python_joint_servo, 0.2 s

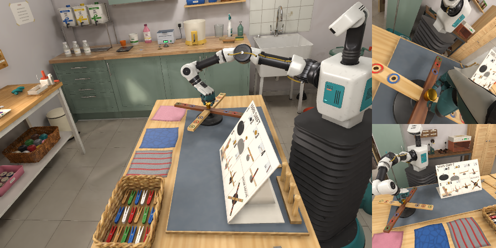R joints -53 127 41 -13 105 22, 416 -522 121, -1 0 -100, -47 88 1, 15, tips 13 25 124, 15 68 125, 7 43 65, -9 41 57, -22 41 52. Torso joints 277. Base. Camera 1118 563 770, -38 -77 -51, -86 50 -10
arm.servo_j([-0.929, 2.209, 0.723, -0.232, 1.839, 0.383])
arm.gripper.move(0.015)
arm.move_thumb(0.013, 0.025, 0.124)
arm.move_index(0.015, 0.068, 0.125)
arm.move_middle(0.007, 0.043, 0.065)
arm.move_ring(-0.009, 0.041, 0.057)
arm.move_little(-0.022, 0.041, 0.052)
torso.move(0.277)
base.move(0.000, 0.000, 0.000)

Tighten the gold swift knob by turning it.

arm.servo_j([-0.890, 2.171, 0.763, -0.205, 1.789, 0.495])
arm.gripper.move(0.019)
arm.move_thumb(0.013, 0.022, 0.124)
arm.move_index(0.015, 0.071, 0.125)
arm.move_middle(0.007, 0.044, 0.066)
arm.move_ring(-0.009, 0.040, 0.058)
arm.move_little(-0.021, 0.041, 0.053)
